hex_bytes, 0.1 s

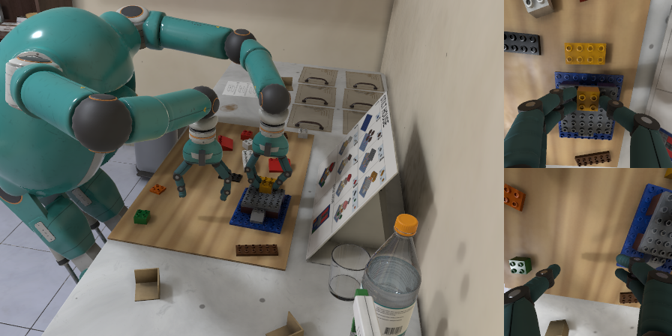R -90 659 951, 0 100 0, 100 0 4, 81, tips 0 -50 146, 12 49 147, -12 48 147. L 68 677 1031, -2 100 0, 97 2 -24, 31, tips 0 24 145, 12 -24 146, -12 -24 146. Base. Camera 739, 2 52 85, 100 -4 0

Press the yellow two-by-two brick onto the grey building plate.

8008008008008008005B08008008008008008008008008008477F87A48037FF7E4A4480086E8008007AB8008007AB800800800800
